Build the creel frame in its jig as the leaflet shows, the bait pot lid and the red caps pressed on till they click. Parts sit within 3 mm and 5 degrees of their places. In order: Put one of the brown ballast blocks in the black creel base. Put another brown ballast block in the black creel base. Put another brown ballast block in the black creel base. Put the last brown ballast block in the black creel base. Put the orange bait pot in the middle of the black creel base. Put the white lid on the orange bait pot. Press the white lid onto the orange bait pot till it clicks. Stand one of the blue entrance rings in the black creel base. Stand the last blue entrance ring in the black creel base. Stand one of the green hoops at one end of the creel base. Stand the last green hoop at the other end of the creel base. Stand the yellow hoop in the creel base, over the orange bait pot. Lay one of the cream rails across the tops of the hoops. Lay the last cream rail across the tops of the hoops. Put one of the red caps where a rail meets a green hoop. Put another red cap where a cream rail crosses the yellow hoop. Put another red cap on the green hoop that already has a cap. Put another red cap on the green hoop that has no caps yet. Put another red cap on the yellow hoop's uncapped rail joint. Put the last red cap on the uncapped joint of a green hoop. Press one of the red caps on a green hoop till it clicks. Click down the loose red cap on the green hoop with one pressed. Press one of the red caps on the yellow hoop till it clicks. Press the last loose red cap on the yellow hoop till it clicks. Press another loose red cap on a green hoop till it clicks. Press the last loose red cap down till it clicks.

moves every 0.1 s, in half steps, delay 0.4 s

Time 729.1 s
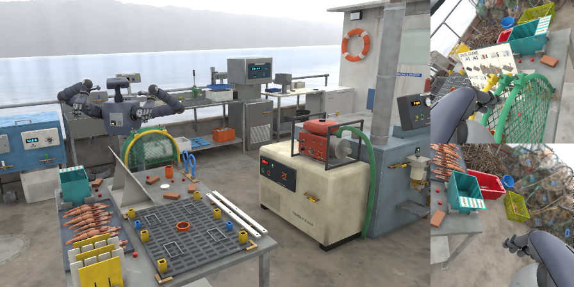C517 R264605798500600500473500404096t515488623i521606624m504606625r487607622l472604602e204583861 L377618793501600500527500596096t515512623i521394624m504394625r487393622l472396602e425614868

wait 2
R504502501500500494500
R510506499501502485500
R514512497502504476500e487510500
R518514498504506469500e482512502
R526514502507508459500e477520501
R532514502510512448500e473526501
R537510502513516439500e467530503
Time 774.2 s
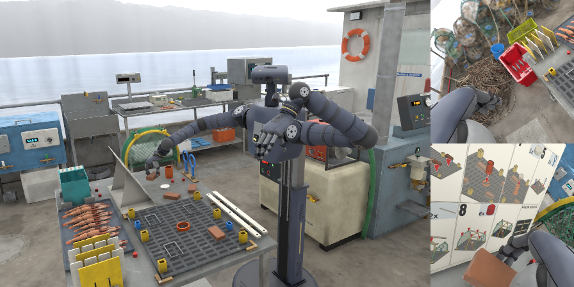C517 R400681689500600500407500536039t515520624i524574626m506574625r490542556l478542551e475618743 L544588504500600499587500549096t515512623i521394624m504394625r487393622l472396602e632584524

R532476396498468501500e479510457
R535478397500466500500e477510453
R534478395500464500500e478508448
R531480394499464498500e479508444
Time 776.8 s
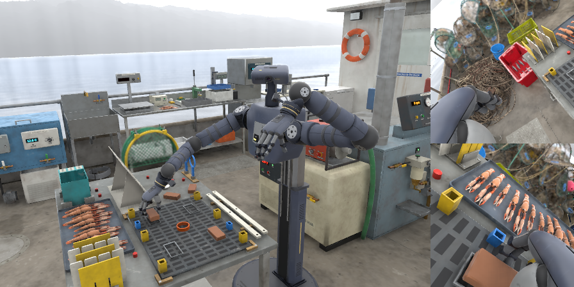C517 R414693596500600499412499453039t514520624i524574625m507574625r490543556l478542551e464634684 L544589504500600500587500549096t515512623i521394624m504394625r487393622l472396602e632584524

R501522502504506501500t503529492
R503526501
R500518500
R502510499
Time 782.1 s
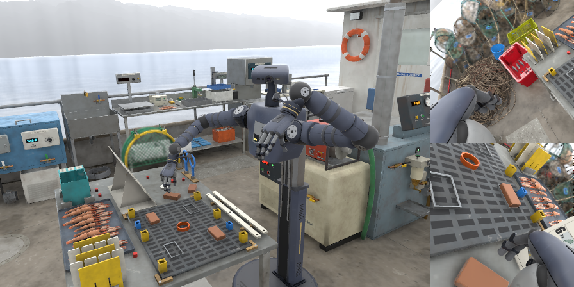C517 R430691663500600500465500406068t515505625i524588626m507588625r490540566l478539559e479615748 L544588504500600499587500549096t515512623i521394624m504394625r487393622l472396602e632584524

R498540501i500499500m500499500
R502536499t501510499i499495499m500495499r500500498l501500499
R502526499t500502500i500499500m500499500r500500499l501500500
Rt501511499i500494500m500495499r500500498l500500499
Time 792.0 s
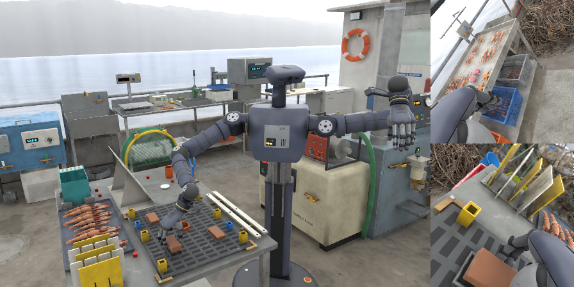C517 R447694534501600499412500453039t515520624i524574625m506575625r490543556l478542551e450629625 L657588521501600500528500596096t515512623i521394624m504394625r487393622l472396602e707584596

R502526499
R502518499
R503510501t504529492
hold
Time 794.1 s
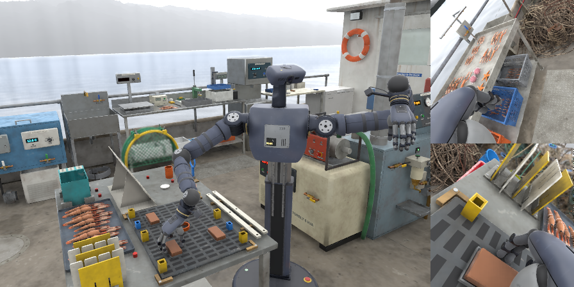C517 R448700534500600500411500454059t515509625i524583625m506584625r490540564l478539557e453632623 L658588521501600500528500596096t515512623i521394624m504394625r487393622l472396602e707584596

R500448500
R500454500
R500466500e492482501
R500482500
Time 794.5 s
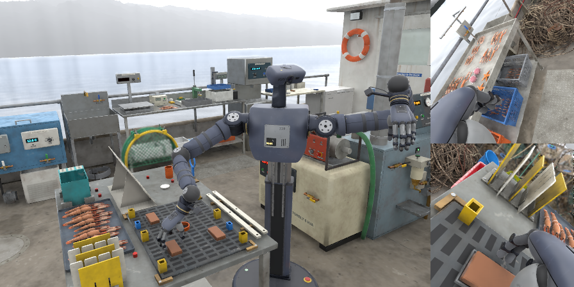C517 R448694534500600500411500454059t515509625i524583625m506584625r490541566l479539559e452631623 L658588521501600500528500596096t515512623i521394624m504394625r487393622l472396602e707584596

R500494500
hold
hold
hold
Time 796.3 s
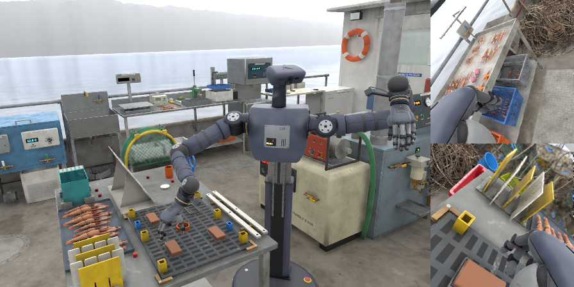C517 R447686534500600500411500454063t515498625i519598626m505554605r490541566l478539559e450627624 L658588521501600500528500596096t515512623i521394624m504394625r487393622l472396602e707584596

R487502500t500507501i500487502
R465506497t500511501i500482502
R441510495500498500500t500514501i500484501
R422514493t500512500i500488500
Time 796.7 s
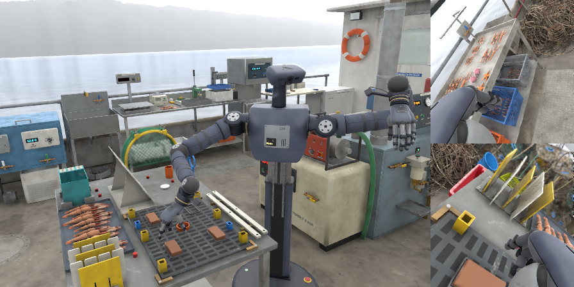C517 R447686534500600500411500454071t515488623i515605624m506543577r490541566l478539559e450627624 L658588521501600500528500596096t515512623i521394624m504394625r487393622l472396602e707584596

R407518494t500512500i500488500
R403518493498498501500t500513500i500488500
R406516492t500512500i500490500e504494486
R415516491t500511500i500495500
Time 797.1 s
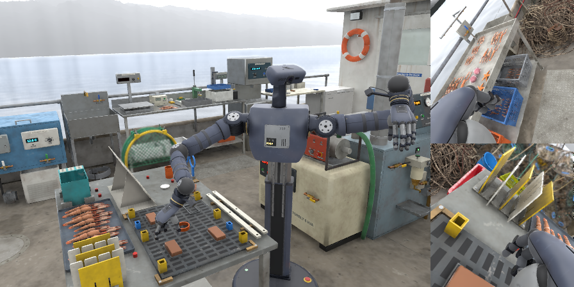C517 R441687533500600501412500453052t515499624i515589625m507544575r490541566l478539559e449626624 L658588521501600500528500596096t515512623i521394624m504394625r487393622l472396602e707584596

R430512492t500499500i500497500
R447510495501498502500t500508499i501488498m500500498r500500498l501500499
R467504496t500503500i500499500m499500500r500499500l501500500
Rt500504500
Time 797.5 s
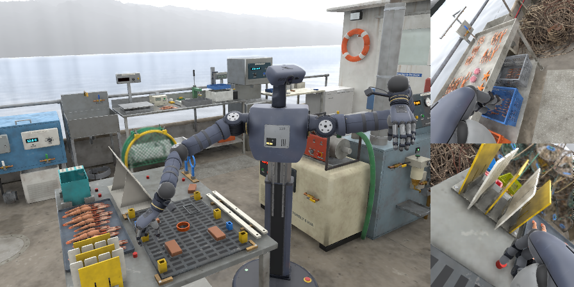C517 R420691532500600500412501452030t515514625i515575625m507544575r490541566l478539559e450626623 L657588521501600500528500596096t515512623i521394624m504394625r487393622l472396602e707584596

R498500501498500501500m500500501r500500501l500500501
hold
hold
R502516499t500503500i500497500
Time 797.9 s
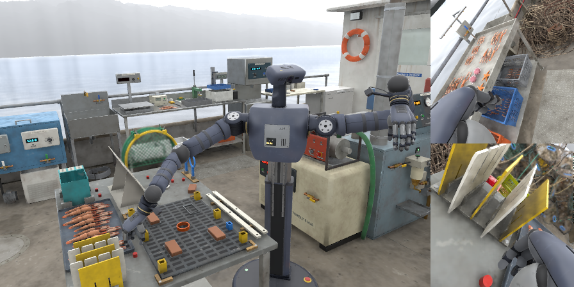C517 R408693530500600501413500451018t515521624i516566625m506544574r490540565l479539559e452626618 L658588521501600500528500596096t515512623i521394624m504394625r487393622l472396602e707584596

R503532501t501509498i501491498m500500498r500500498l500500499
R503540501t500504499i500496499m500500499r500500499l500501500
R501540502t499499500i499502500m500500501r500500501l501500500
R499534503t499496501m500500501r500500501l500500501
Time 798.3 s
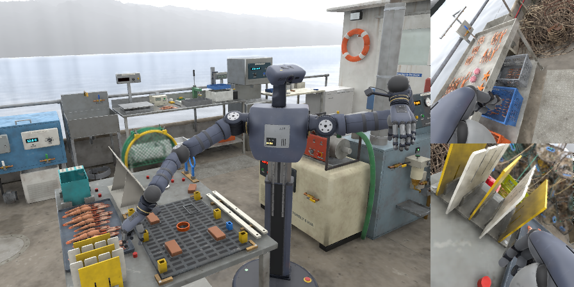C517 R408693530500600500413500451021t515522624i515571625m506544574r490540566l479539560e452626618 L658588521501600500528500596096t515512623i521394624m504394625r487393622l472396602e707584596

R500524500
R500512500
hold
hold
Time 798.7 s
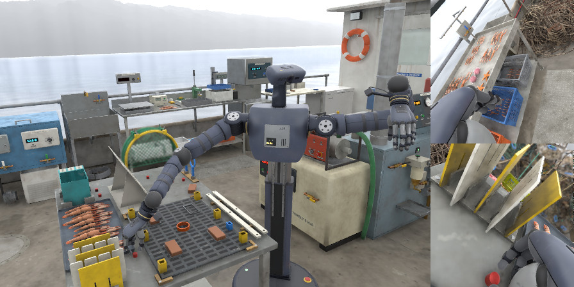C517 R408701531500600500413500451014t515527624i516567625m506543574r490540565l479539559e454629617 L658588521501600500528500596096t515512623i521394624m504394625r487393622l472396602e707584596

Rt500505500i500497500
Ri500496500
Rt500505500i500496500
Rt500504500i500496500
Rt500504500i500496500
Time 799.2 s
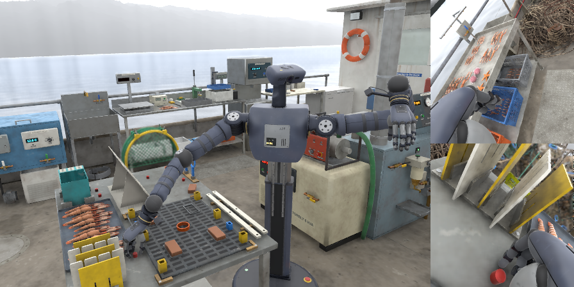C517 R408704531500600500413500451018t515524624i515570625m506544574r490540566l478539560e455631616 L658588521501600500528500596096t515512623i521394624m504394625r487393622l472396602e707584596

Rt500504500i500496500
Rt500504500i500495500
Rt500502500i500497500
Rt500503499i500496499m500500499r500500499l501500499
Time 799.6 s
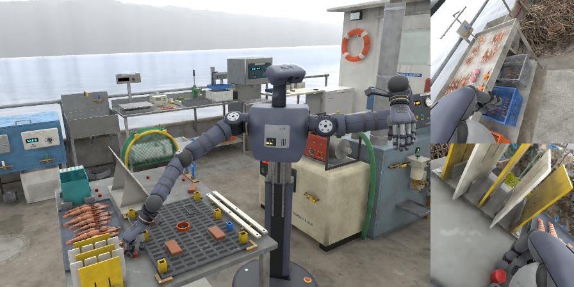C517 R408704531500600500413500451010t515530624i515566625m506543574r490540566l478539560e455631616 L658588521501600500528500596096t515512623i521394624m504394625r487393622l472396602e707584596

Rt501507498i501494498m500500497r500500497l501500497
hold
Rt500508498i501493498m500500497r500500497l501500497
Rm500500497r500500497l501500497
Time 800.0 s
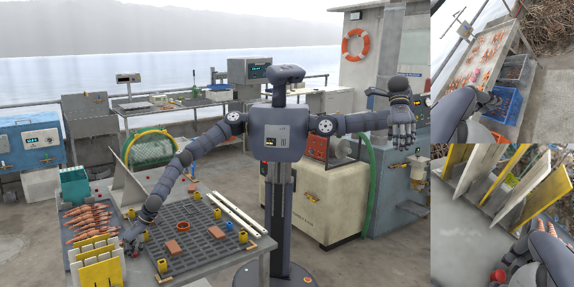C517 R408704531500600500413500451006t515532625i515562626m506543574r490540566l478539560e455631616 L658588521501600500528500596096t515512623i521394624m504394625r487393622l472396602e707584596

Rm500500497r500500497
Rm500500497r500500497l500500498
hold
Rt501508498m500500497r500501498l500501498 L500506500
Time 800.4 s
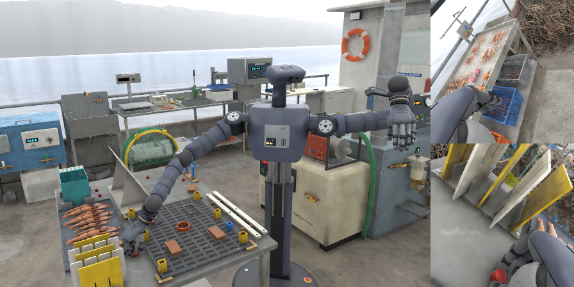C517 R408704531500600500413500451005t515533624i515562625m507544571r490540563l479539557e455631616 L658588521501600500528500596096t515512623i521394624m504394625r487393622l472396602e707584596

L499518498503500501500
L498536494503500503500
Rt501507498i501492498m500501498r499501499l500501499 L493554492506502504500
L483570489506504506500
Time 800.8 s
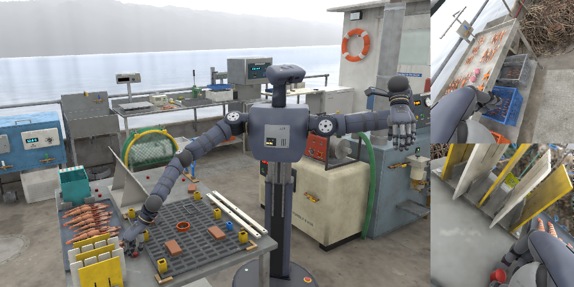C517 R408704531500600500413500451005t515533624i515562625m507544567r490540559l479539554e455631616 L658589521501600500528500596096t515512623i521394624m504394625r487393622l472396602e707584596

Re500502500 L468582486508508506500e493564475
L447588488508512506500e486574465
L420590489506518506500e475580452
L401590494506522504500e464582445
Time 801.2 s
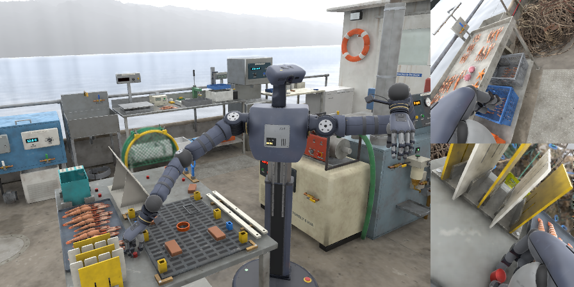C517 R408704531500600500413500451005t515533624i515562625m507544565r490541558l479541552e455631616 L656598520498600503529498596096t515512623i521394624m504394625r487393622l472396602e708591594

L383576498501528504500e453574438
L369562507498530501500e443564431
L364548517496532499500e439552432
L367534524493534498500e436538435
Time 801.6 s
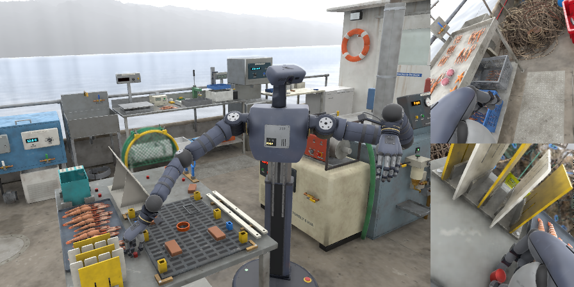C517 R408704531500600500413500451005t515533624i515562626m507545564r490541558l478541552e455631616 L643617518494599509539494592096t515512623i521394624m504394625r487393622l472396602e704606586

L375524530491532499500e435526440
L389514534491530499500e439516447
L410508533491526499500e447510457
L431504528491520499500e457504468
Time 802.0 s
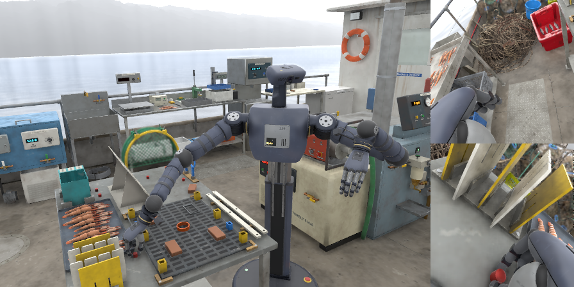C517 R408704531500600500413500451005t515533624i515562625m507545564r490541558l478541552e455631616 L615630520496600509560495580096t515512623i521394624m504394625r487393622l472396602e692620571

L456502519493514498500e472502480
L479500512e486500490
hold
L500500500
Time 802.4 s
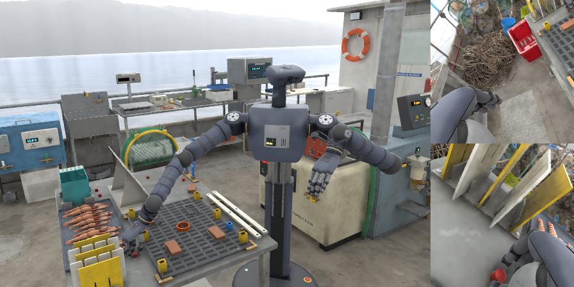C517 R408704531500600500413500451005t515533624i515561625m507545564r490541558l478541552e455631616 L592632526499600502575499566096t515512623i521394624m504394625r487393622l472396602e679624559

hold
hold
hold
Li501500500r500505501
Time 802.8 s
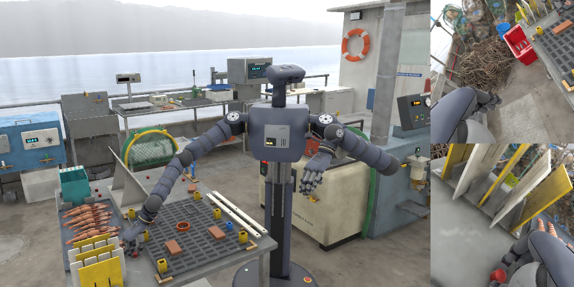C517 R408704531500600500413500451005t515533624i515561625m507545564r490541558l478541552e455631616 L588632528500600500578500562096t515512623i521394624m504394625r487393622l472396602e675625557

Lm501500500r500528499l501515506
Li502500500m502500500r501560478l505546502
Lr502558452l507563477
Lr504533448l506546454
Lr502507467l503518458
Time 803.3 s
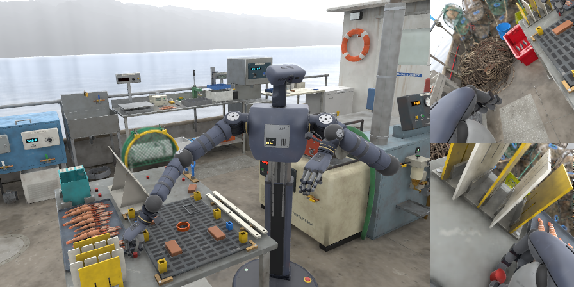C517 R408704531500600500413500451005t515533624i515561625m507545564r490541558l478541552e455631616 L588633528500600500578500562096t515512623i521394624m504394625r487394622l472396602e675625557

Ll500500480
Lr500500498l501500496
R500492500 Lr500500499l501500497
R500472500 Ll501500498
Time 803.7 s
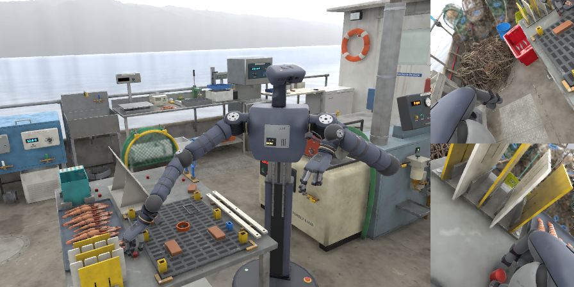C517 R408704531500600500413500451005t515533624i515561625m507545564r490541558l478541552e455631616 L588633528500600500578500563096t515512623i523394624m506394625r490460578l478461582e675625557

R505446502500498500500e476472521
R515426507500494500500
R530414513500488500500
R544412519499482498500
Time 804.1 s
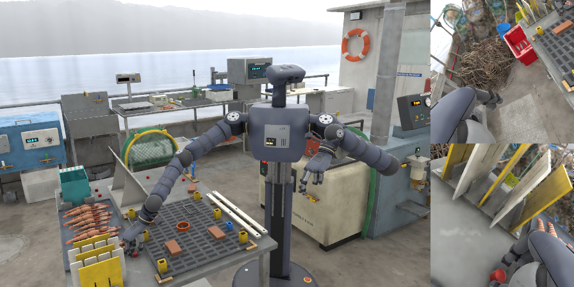C517 R408704531500600500413500451005t515533624i515561625m507545564r490541558l478541552e455631616 L588633528500600500578500563096t515512623i523394624m506394625r490460567l479462562e675625557

R552412522501478497500
R556414523502476499500
R558414522500476500500
R557414525499476498500
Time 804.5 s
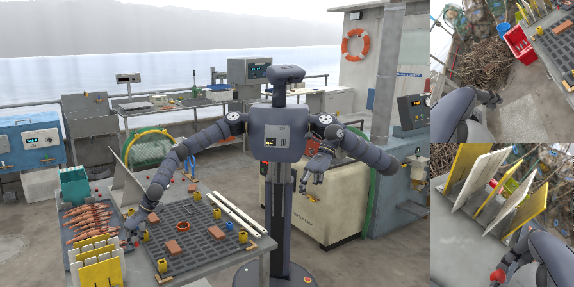C517 R411689532499600500415499447005t515533624i515561625m507545564r490541558l478541552e449624623 L588633528500600500578500563096t515512623i523394624m506394625r490460566l479461560e675625556

R556412523501476497500e484460535
R556412523502476499500
R558414522502476499500
R558412522499476498500
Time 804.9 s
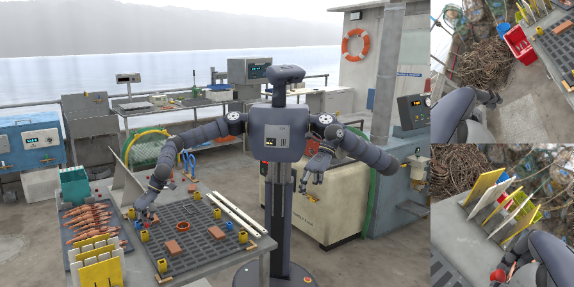C517 R423670537499600499425499434005t515533624i515561625m507545564r490541558l478541552e443617635 L588633528500600500578500562096t515512623i523394624m506394625r490460566l479461560e675625556

R556412523499476498500
R556412523502476499500
R556412523502476499500
R556412521500476500500
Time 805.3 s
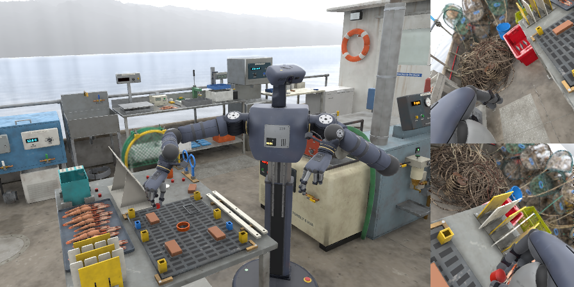C517 R436651542499600500438499421005t515533624i515561625m507545564r490541558l478541552e440609642 L588633528500600500578500562096t515512623i523394624m506394625r490460566l479461560e675625556

R556414521499478498500
R558414522501478497500
R556416523502476499500e499474485
R551420520500478500500
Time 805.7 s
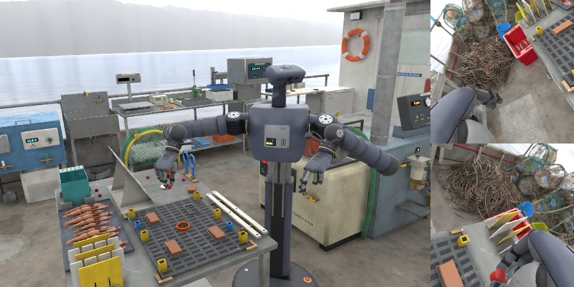C517 R448632547499600500453500412005t515533624i515561625m507545564r490541558l478541552e440605645 L588633528500600500578500563096t515512623i523394624m506394625r490460566l479461560e675625556

R544432519500482500500
R534450514502486499500
R522466507502490499500
R510484503
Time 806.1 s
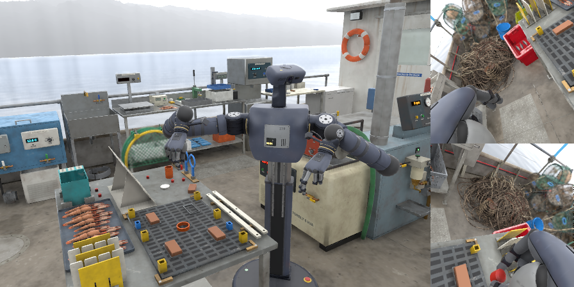C517 R460614552500600500469500405005t515533624i515561625m507545564r490541558l478541552e439600643 L588633528500600500578500563096t515512623i523394624m506394625r490460566l479461560e675625556

hold
hold
B498500502
B491500511
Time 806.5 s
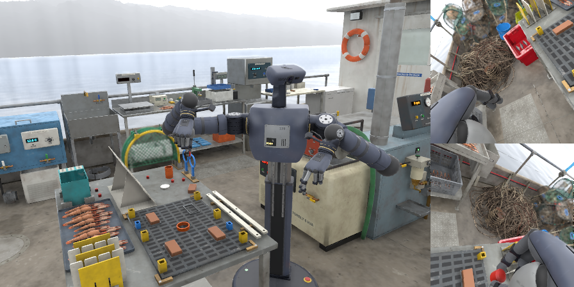C517 R468602555499600500480500402005t515533624i515561625m507545564r490541558l478541552e440596639 L588633528500600500578500563096t515512623i523394624m506394625r490460566l479461560e675625556

B479500525
R506496504 B466499541
L508496512 B455498554
L510496511 B447497563
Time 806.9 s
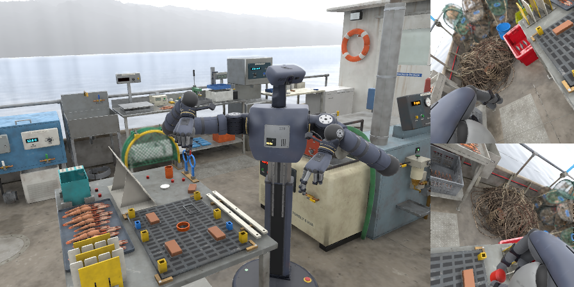C517 R468602555500600500480500402005t515533624i515561625m507545564r490541558l478541552e440596639 L588633528500600500578500563096t515512623i523394624m506394625r490460566l479461560e675625557

R504496507 B442496568
L499498503 B439496571
B439496570
B442496567
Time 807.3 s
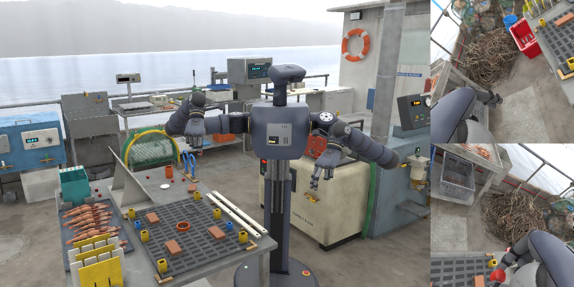C517 R483602556500600500491500400005t515533624i515561625m507545564r490541558l478541552e446596636 L605633542500600501571499571096t515512623i523394624m506394625r490460566l479461560e688625581

R498500501 B447497561
B455498551
B465498540
R496504493 L495502491 B477499528
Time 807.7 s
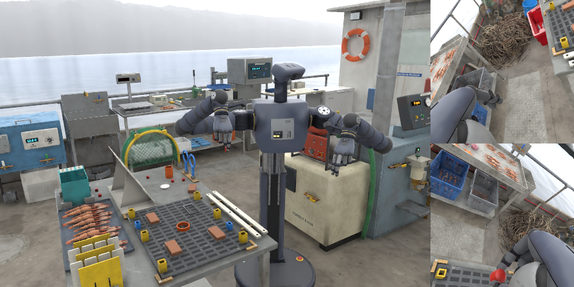C517 R511601564500600500512500401005t515533624i515561625m507545564r490541558l478541552e457596633 L633633576500600500554500584096t515512623i523394624m506394625r490460566l479461560e706625631

B489499511
R495504491 B493499495
B486500482
B473500468
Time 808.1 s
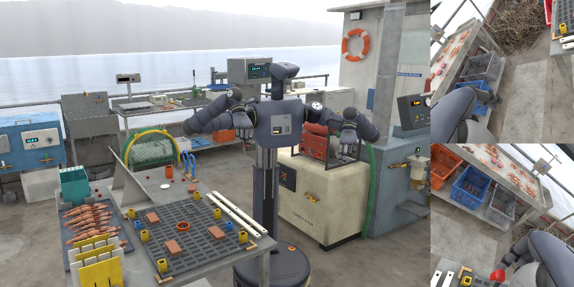C517 R531601574500600500528500404005t515533624i515561625m507545564r490541558l478541552e466596633 L649632607500600500539500592096t515512623i523394624m506394625r490460566l479461560e712625672

R494494515 L493494511 B460501455
R493492523 L491492518497502499500 B450502444
R493492522 B443503435
L498496507 B439504430
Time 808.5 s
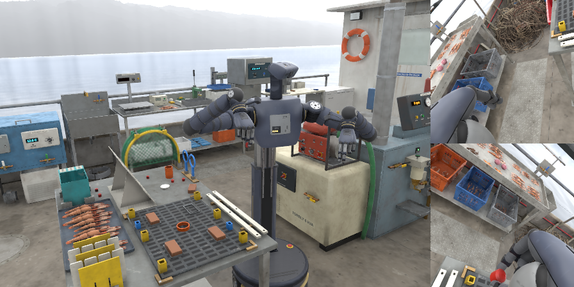C517 R530602577499600501528501404005t515533624i515561625m507545564r490541558l478541552e465596639 L648633609500600501539499592096t515512623i523394624m506394625r490460566l479461560e711625677

B437504428
R504502494 B438504430
B442504435
B448503442
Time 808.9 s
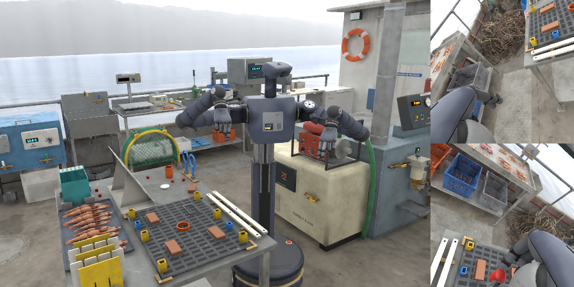C517 R505601609500600500513500401005t515533624i515561625m507545564r490541558l478541552e451596678 L627632622500600500554500584096t515512623i523394624m506394625r490460566l479461560e700625677

B457502453
B468502465
R504504488 L505504490 B480501477
B493501491
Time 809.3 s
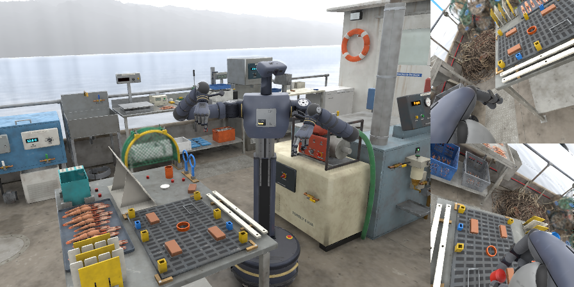C517 R481602654500600500492500400005t515533624i515561625m507545564r490541558l478541552e443596733 L603633641500600500570500571096t515512623i523394624m506394625r490460566l479461560e686625680

R502504489 B502501494
R501502489 L500504494 B508501485
B512501470
R495500504 B517500457
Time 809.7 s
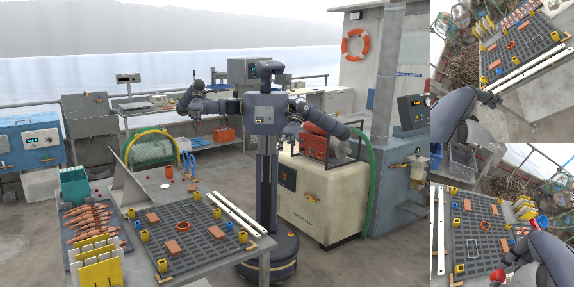C517 R473601682500600499481499402005t515533624i515561625m507545564r490541558l478541552e444596764 L592632655500600499578500563096t515512623i523394624m506394625r490460566l479461560e679625683

L494498502 B520500447
R494502502 L494500500 B524499439
B527499431
B529499425
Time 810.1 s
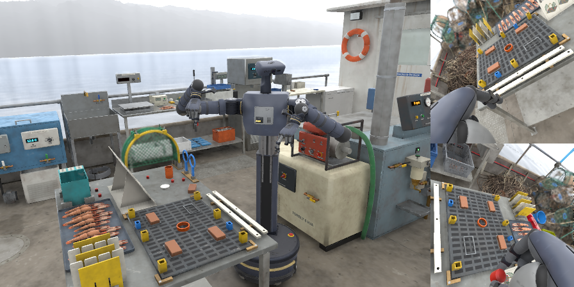C517 R469601682500600500477500403005t515533624i515561625m507545564r490541558l478541552e442596767 L587633651500600500581500559096t515512623i523394624m506394625r490460566l479461560e674625677

R498500501 B530498422
B531498418
L497498503 B531498419
B530498422
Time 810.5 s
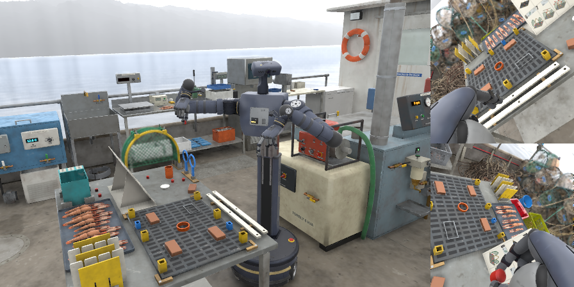C517 R449602695500600500460500408005t515533624i515561625m507545564r490541558l478541552e439596782 L560633643500600500590500544096t515512623i523394624m506394625r490460566l479461560e651625653

B529498425
B527498430
B524498439
B520499449
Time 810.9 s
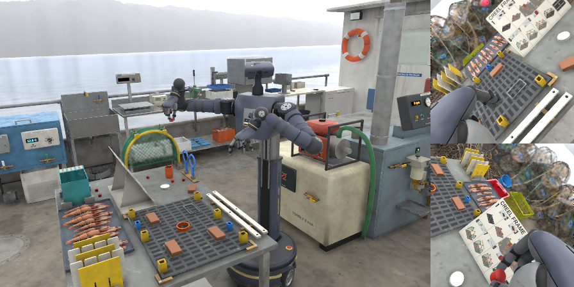C517 R429602716500600500440500420005t515533624i515561625m507545564r490541558l478541552e439596804 L525633640500600500597500522096t515512623i523394624m506394625r490460566l479461560e615625629

R503498501 L504498501 B516499460
R504498499 B511499470
B507499482
R505498496 L506500498
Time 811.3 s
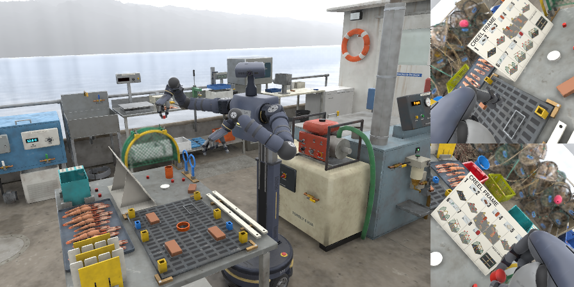C517 R415602738500600500425500434005t515533624i515561625m507545564r490541558l478541552e443596822 L493633644500600500600500502096t515512623i523394624m506394625r490460566l479461560e579625614

hold
hold
hold
hold
